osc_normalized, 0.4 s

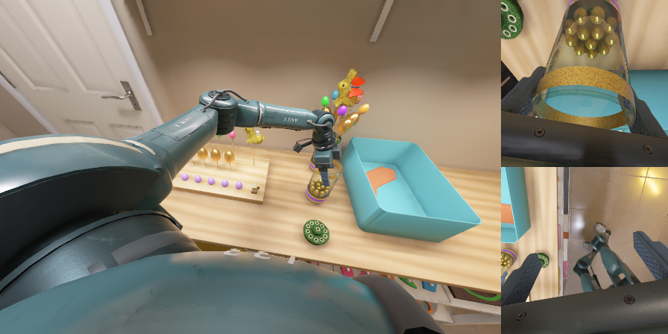R 410 -378 484, -1 0 -100, -70 -72 1, 110. L 586 65 158, 7 -40 -91, 99 16 1, 86. Base. Head 37 46. Camera 94 49 609, 55 42 -72, 60 -80 0

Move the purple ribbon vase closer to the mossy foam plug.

[0.000, 0.000, 0.000, 0.000, 0.000, 0.000, -1.00, -0.234, 0.113, 0.228, 0.000, 0.000, 0.000, -0.42, 0.000, 0.000, 0.000, 0.000, 0.000]
